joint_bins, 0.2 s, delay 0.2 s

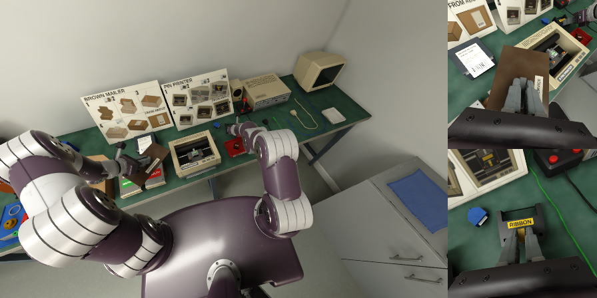R joints 2 60 64 16 95 -1 87, 650 -211 895, 63 -4 -77, -7 -100 -1, 16. L joints 36 14 59 89 83 43 27, 435 275 1056, 52 -45 -72, -65 -76 1, 13. Torso joints 873. Base. Camera 11 -13 1734, 51 -11 -85, -21 -98 0

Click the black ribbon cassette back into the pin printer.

128 122 130 132 128 128 128 1 128 128 128 128 128 128 128 0 128 128 128 128
